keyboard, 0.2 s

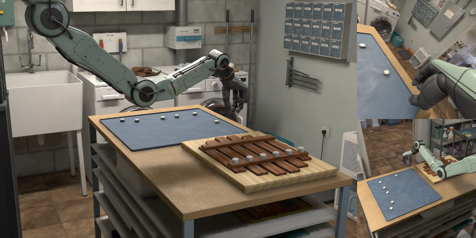R 229 471 1854, 3 100 3, 67 -4 74, 25, tips 20 34 149, 30 78 150, 8 78 150, -13 48 80. Base. Camera 568, 0 27 96, 100 0 0

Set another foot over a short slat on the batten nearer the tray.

> a22 w42 k1 q6 x1
